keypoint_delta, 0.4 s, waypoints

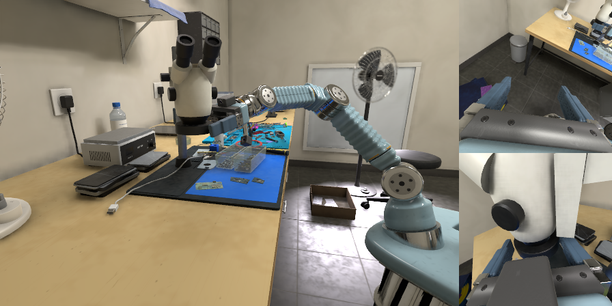R -71 118 620, -70 20 -69, -70 0 72, 94. L 551 65 290, -81 59 -5, -11 -6 99, 94. Camera 263, 0 28 96, 100 1 0

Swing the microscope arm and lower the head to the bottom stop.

R550479543497500501498501503 L501500500500499500500499500
